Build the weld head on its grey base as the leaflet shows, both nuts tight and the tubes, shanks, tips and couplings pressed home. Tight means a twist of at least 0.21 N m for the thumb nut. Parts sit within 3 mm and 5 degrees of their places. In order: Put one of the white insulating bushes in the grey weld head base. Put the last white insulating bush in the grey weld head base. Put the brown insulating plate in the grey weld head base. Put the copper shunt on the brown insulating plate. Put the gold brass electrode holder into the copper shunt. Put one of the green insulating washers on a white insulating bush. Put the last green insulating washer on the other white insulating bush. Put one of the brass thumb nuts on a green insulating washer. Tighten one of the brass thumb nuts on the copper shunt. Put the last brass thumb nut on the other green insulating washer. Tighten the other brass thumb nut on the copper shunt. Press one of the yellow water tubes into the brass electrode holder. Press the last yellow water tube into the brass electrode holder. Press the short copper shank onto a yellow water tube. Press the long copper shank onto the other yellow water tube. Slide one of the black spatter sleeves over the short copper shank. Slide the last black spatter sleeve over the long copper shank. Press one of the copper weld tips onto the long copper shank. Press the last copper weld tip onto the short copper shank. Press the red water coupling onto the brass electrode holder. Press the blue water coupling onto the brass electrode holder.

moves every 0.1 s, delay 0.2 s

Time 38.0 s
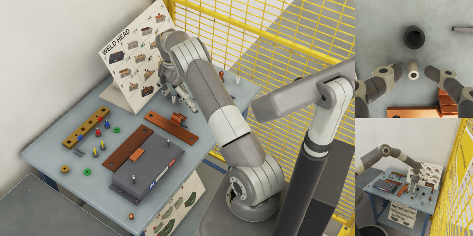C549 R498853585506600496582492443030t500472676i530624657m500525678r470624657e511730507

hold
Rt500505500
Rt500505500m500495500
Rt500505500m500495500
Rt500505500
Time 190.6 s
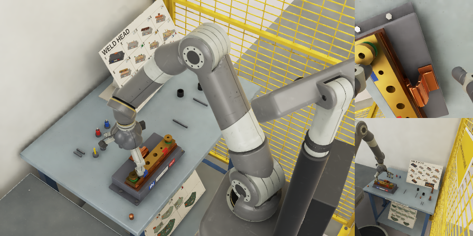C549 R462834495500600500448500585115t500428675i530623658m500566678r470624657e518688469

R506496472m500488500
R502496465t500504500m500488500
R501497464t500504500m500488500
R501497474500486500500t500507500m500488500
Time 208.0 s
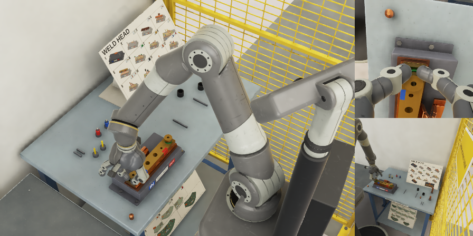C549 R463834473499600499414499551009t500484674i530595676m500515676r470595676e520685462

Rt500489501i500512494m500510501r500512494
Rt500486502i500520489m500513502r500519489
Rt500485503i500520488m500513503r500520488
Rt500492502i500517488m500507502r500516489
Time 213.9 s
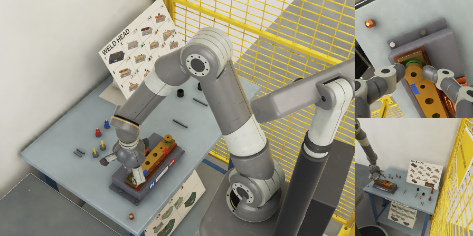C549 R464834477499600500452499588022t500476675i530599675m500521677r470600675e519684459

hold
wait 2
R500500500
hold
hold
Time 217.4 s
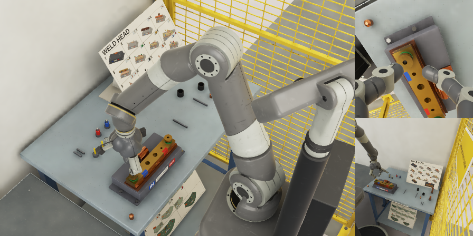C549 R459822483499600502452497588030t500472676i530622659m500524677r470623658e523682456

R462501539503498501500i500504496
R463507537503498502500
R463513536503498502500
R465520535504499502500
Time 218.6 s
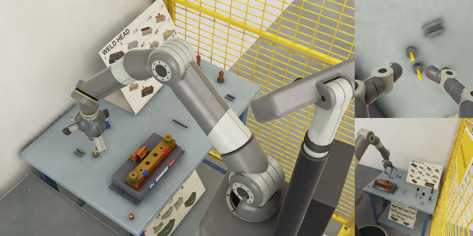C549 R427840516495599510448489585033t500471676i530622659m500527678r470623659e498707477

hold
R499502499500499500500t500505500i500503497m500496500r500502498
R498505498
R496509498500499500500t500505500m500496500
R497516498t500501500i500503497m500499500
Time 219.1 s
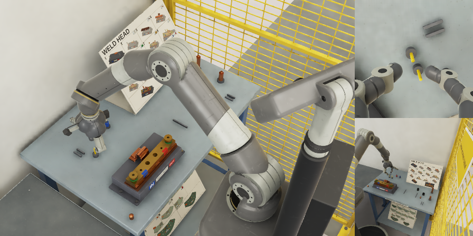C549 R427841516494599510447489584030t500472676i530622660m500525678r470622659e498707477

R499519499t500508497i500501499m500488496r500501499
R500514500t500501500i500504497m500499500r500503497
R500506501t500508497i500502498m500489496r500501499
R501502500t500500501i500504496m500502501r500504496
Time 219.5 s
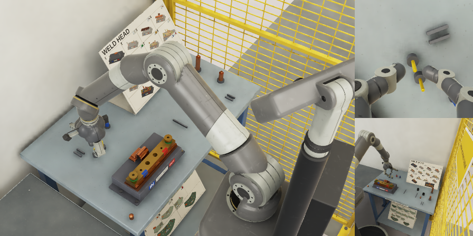C549 R426848515495599510447489584018t500478675i530620661m500518676r470621660e495711478

Rt500498501m500503502r500505496
Rt500497502
hold
Rt500504500m500496500r500501499
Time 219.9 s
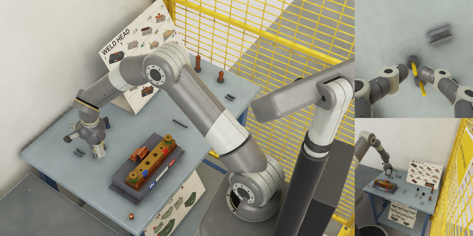C549 R426849515494599510447489584017t500479675i530624657m500519677r470622659e495711478

Rt500505500m500495500
Rt500505500m500495500
Rt500505500m500495500
Rt500505500m500495500
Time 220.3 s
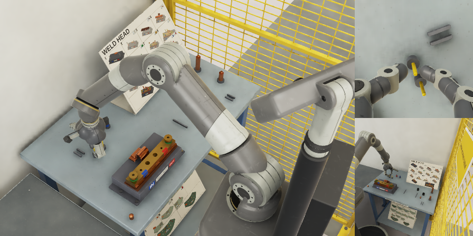C549 R426849515494599510447489584013t500481676i530624657m500517678r470625657e495711478

Rt500505500m500495500
Rt500505500m500495500
Rt500501500m500497499
Rt500508496i500496504m500485493r500497503
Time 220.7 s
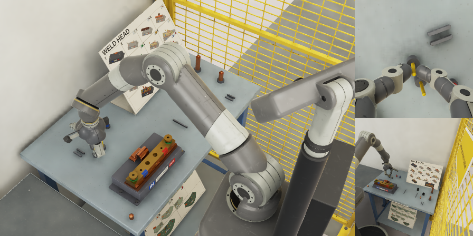C549 R426849515494599510447489584004t500486676i530624657m500512679r470625657e495711478

Rt500516492i500493506m500474486r500493506
R500498500t500520490m500470483r500493506
R500492500i500492506r500492506
R500483500i500492506m500470484r500492506
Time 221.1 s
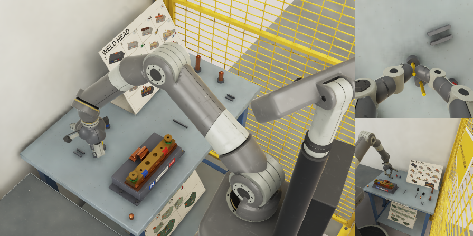C549 R426849515494599510447489584000t500487675i530620661m500510678r470621661e495711478

R502474499i500492506r500492506
R506467497500499500500i500492505r500492505
R515463493500497500500i500492505r500492505
R524462490500496500500i500492505r500493505
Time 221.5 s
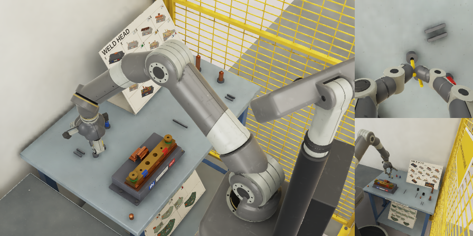C549 R427840515494599510447488584000t500488675i530611668m500510677r470612667e500705476

R532467487500496500500i500492505r500492505
R537474484500495500500i500493504r500494503
R540480482499494499500r500501499
R543486481499494499500r500500499
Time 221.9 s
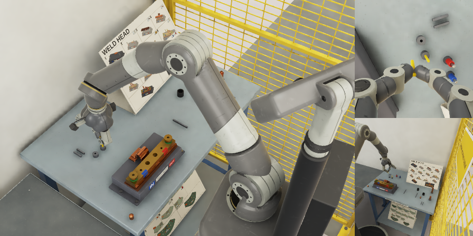C549 R438824510492599510442487580000t500488675i530602673m500510677r470603673e514691468

R545492481499494499500i500498501r500498501
R545496481499493499500
R545502480499493499500r500495502
R542507481500494499500
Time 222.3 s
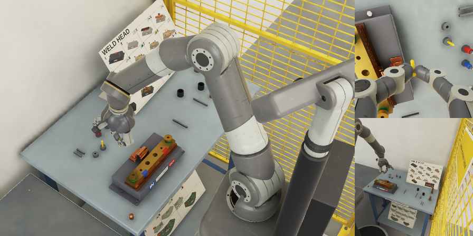C549 R457818501491599509434487574000t500488675i530599675m500510677r470601674e528681459

R535512485500495499500
R525516489499496499500i500499500r500498501
R512517495
R503514499
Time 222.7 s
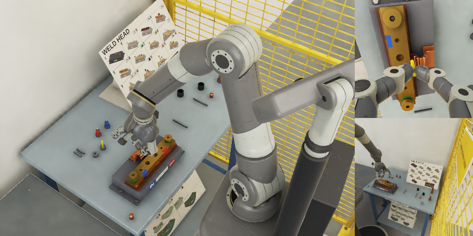C549 R475822493491599509427487568000t500488675i530598675m500510677r470596675e534678455

R500507500500500500500i500498501
hold
hold
hold
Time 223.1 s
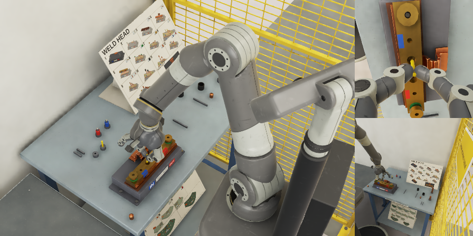C549 R476827492491599508427488567000t500488675i530596676m500510677r470595676e533679457

R499500500500500499500
R499500500499500497500e498502505
R499501501499500497500e497503507
R500504501
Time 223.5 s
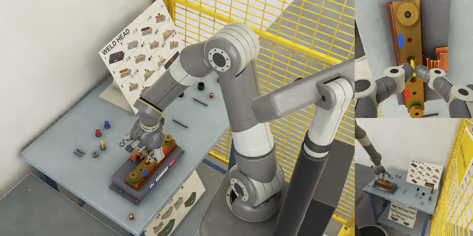C549 R476827492492599508427489567000t500488675i530595677m500510677r470595676e532679458

R500505499500500499500
R500505499
R500505500
R500505500
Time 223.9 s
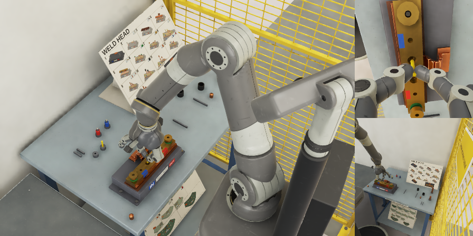C549 R476829492495600507426491567000t500488675i530595677m500510677r470595676e530680459

R500504500
R500505500
R500505500
R500505500
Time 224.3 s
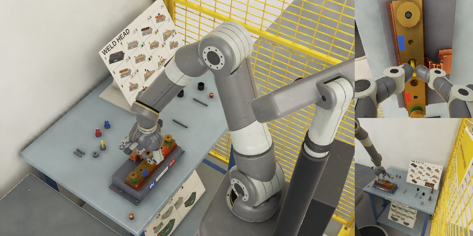C549 R476831493495600507426491567000t500488675i530595677m500510677r470595676e529681461

R500504500
R500505500
R500507500
hold
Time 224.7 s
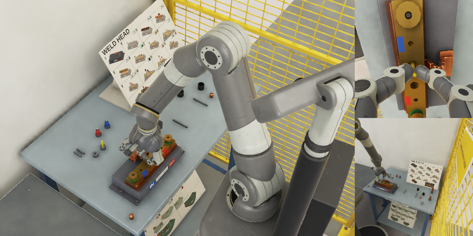C549 R476832493495600507426491567000t500488675i530595677m500510677r470595676e528682461

hold
R501502500
R501500500
R500499500
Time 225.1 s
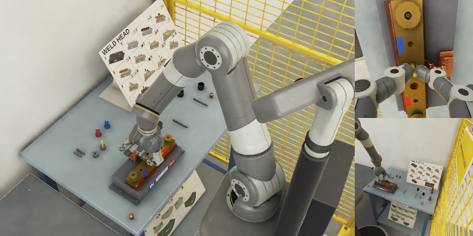C549 R476833493495600508426491567000t500488675i530595677m500510677r470595676e528682461

R500498500
R500498500
hold
hold
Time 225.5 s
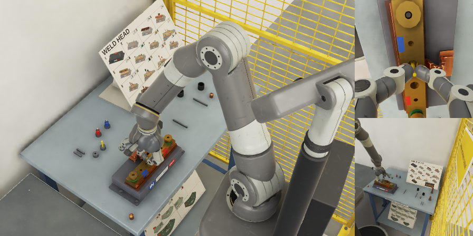C549 R476832493495600507426491567000t500487675i530595677m500511678r470595676e528681461

R500499500t500510496m500484493
Rt500501500m500499500
Rt500498500m500501500
R500499500t500497500m500502500
R500499500t500496499m500503499
R500497500t500492499i500509496m500508499r500508496
R500492500t500493500i500517491r500517491
R499486501i500521487r500519489
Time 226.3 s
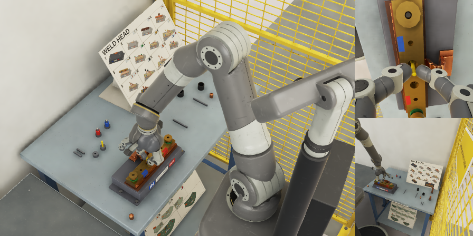C549 R476832493495600507426491567007t500484675i530595677m500514678r470595676e529681461

R494478504i500517488m500503501r500516490
R487474509i500514489m500501501r500513490
R474480518500500501500i500510492r500511491
R461488527
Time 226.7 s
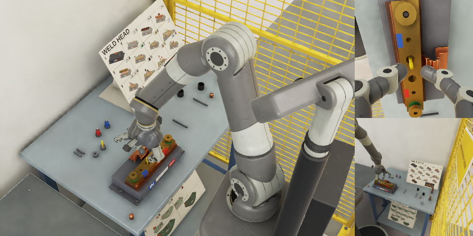C549 R474824494495600508426491567020t500478675i530616664m500521678r470615665e533679457

R456496531
R456502532500501501500i500501499r500502498
R457507530
R458513529501500502500
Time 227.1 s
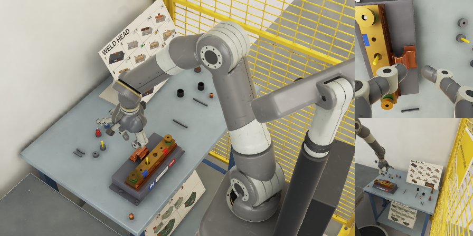C549 R457819506494600507427491567020t500478675i530624657m500521678r470624658e524685467

R459521528e473529528
R464527525501500502500i500502498
R473531520
R483531512
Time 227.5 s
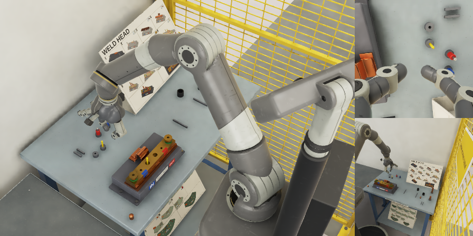C549 R439826519493599507427490568020t500478675i530623658m500521678r470624657e511698479

R491526505
R497518502
R500509501
hold
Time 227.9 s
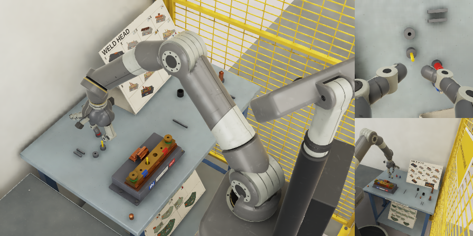C549 R432839524492599508427489568020t500478675i530623659m500521678r470624657e504707484

hold
hold
R500504499
R501509499
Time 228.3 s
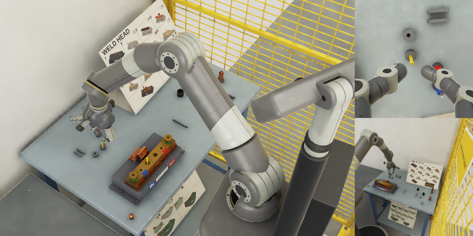C549 R432840524491599508427488567020t500478675i530623659m500521678r470624657e504707484

R501515499
R500519500
R500515500
R500508500
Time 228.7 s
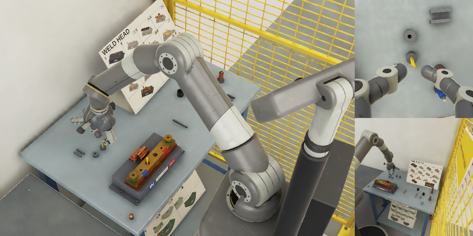C549 R432845524491599508427488568020t500478675i530623659m500521678r470624657e502710485

hold
hold
hold
Rt500504501i500502498m500495500
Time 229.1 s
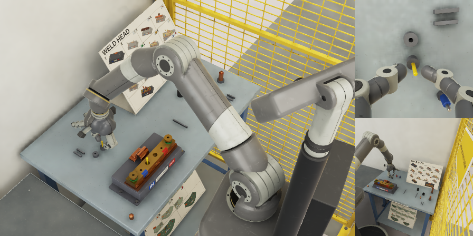C549 R432848524491599508427488567020t500478675i530623659m500521678r470624657e501711485

hold
Rt500504500m500494500
Rt500506500m500494500
Rt500506500m500494500
Rm500494500
Rt500506500m500494500
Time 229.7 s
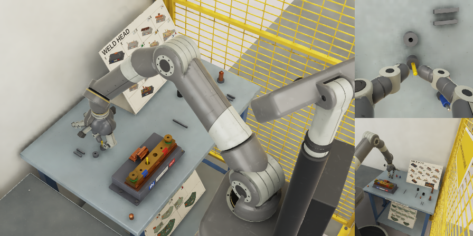C549 R432848524491599508427488567008t500483676i530622659m500514678r470624657e501711485

Rt500504498i500502498m500493497
Rt500511495i500499501m500482491r500495505
Rt500518490i500496504m500471483r500493506
R500497500t500520489i500492506m500470482r500493506
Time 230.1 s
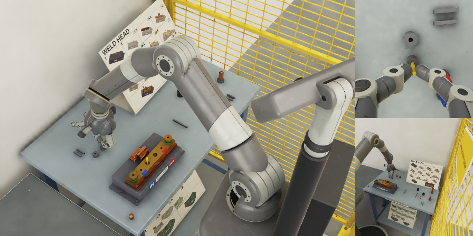C549 R432848524491599508427488567002t500486676i530622660m500511679r470624657e501711485

R500490500t500520490i500491507m500469483r500492506
R501480499i500492506r500492506
R502471498i500492505r500492506
R508465496i500494504r500492505
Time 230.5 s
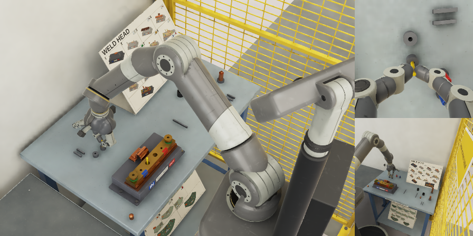C549 R432845524491599508427488568000t500488675i530614666m500510678r470616664e503708484

R517462493500499500500i500495503r500492505
R527464489i500494503r500492505
R534468486i500495503r500492505
R538475483i500495502
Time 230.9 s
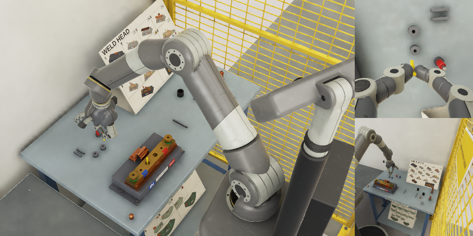C549 R438830521491599509427487567000t500488675i530606671m500510678r470606671e513696478

R541482482i500495502r500497501
R544488482
R545493481i500495502r500499500
R545499480i500496502r500497501
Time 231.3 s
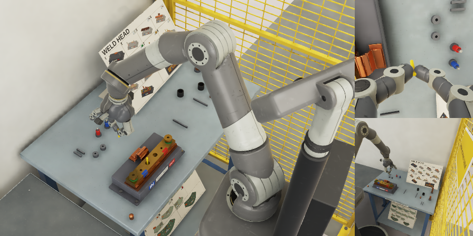C549 R455819514490599509427487567000t500488675i530599674m500510678r470599675e527684467

R545504481r500496502
R540509483
R532514486
R521516491
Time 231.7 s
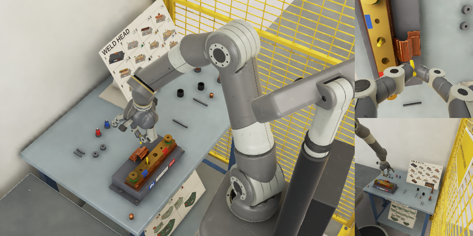C549 R475820505490599509427487567000t500488675i530595676m500510678r470597676e536678458

R510516497
R502511499
R500505499
hold
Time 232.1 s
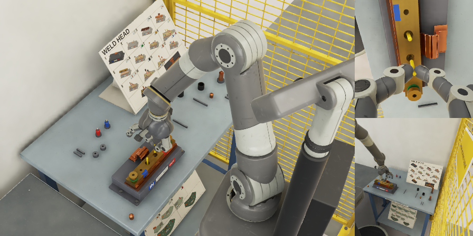C549 R483826502491599508427488567000t500488675i530595676m500510678r470596676e536679460

hold
R500500501
hold
hold
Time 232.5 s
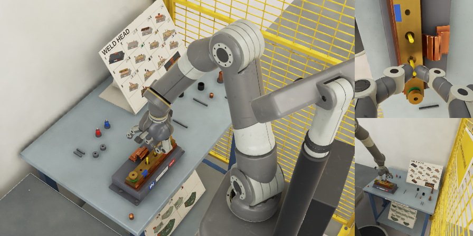C549 R483827501491599508427488567000t500488675i530595676m500510678r470596676e536679460

R500500500e503501504
R499501501499500500500e503501505
hold
R500501500
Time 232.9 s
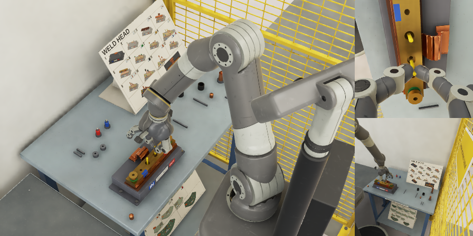C549 R483827502491599508427488567000t500488675i530595676m500510678r470596676e536679461

R500503499
R500504500
R500505501
R500505500
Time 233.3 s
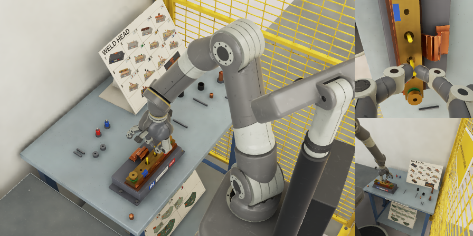C549 R483828502491599507427489567000t500488675i530595676m500510678r470596676e536680462

R500505500
R500504500
R500504500
R500505500
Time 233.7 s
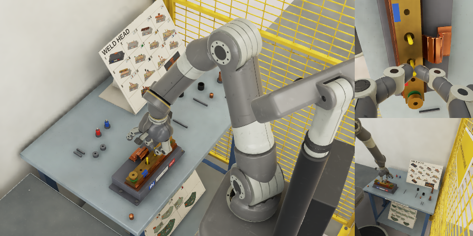C549 R483830502491599507427489567000t500488675i530595676m500510678r470596676e535681464

R500505500
R500505500
R500506499
R500507499
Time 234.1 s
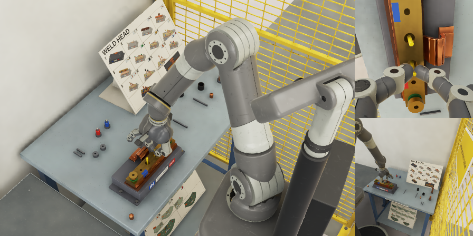C549 R482832502491599507427489567000t500488675i530595676m500510678r470596676e533681465

hold
hold
R501503500
R501501500
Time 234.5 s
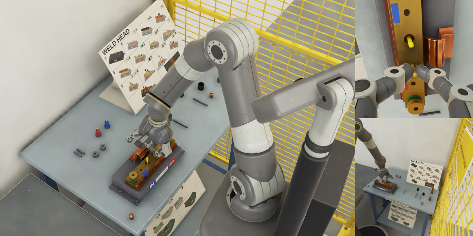C549 R482833502491599508427488567000t500488675i530595676m500510678r470596676e533682465

R501500500
R500498500
hold
Rm500468482r500499500
